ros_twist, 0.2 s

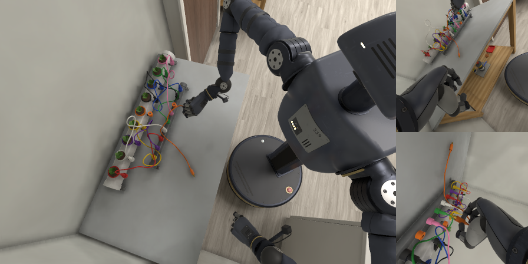R 416 -373 161, 73 -53 -43, 59 81 0, 1, tips 18 35 105, 19 56 107, 6 45 63, -10 43 56, -22 42 51. L 379 200 138, 0 0 -100, -34 94 0, 11, tips 17 -28 107, 18 -66 108, 6 -43 74, -10 -40 66, -21 -39 60. Base. Camera 474 94 1106, -8 -32 -94, -92 38 -5

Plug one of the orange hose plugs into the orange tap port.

right_twist: {linear: {x: -0.027, y: -0.159, z: -0.029}, angular: {x: -0.38, y: -0.54, z: -0.19}}
right_gripper: {position: 0.000}
right_thumb: {thumb_x: 0.000, thumb_y: 0.000, thumb_z: 0.000}
right_index: {index_x: 0.000, index_y: 0.000, index_z: 0.000}
right_middle: {middle_x: 0.000, middle_y: 0.000, middle_z: 0.000}
right_ring: {ring_x: 0.000, ring_y: 0.000, ring_z: 0.000}
right_little: {little_x: 0.000, little_y: 0.000, little_z: 0.000}
left_twist: {linear: {x: 0.000, y: 0.000, z: 0.000}, angular: {x: 0.00, y: 0.00, z: 0.00}}
left_gripper: {position: 0.011}
left_thumb: {thumb_x: 0.000, thumb_y: 0.000, thumb_z: 0.000}
left_index: {index_x: 0.000, index_y: 0.000, index_z: 0.000}
left_middle: {middle_x: 0.000, middle_y: 0.000, middle_z: 0.000}
left_ring: {ring_x: 0.000, ring_y: 0.000, ring_z: 0.000}
left_little: {little_x: 0.000, little_y: 0.000, little_z: 0.000}
cmd_vel: {linear: {x: 0.000, y: 0.000}, angular: {z: 0.00}}
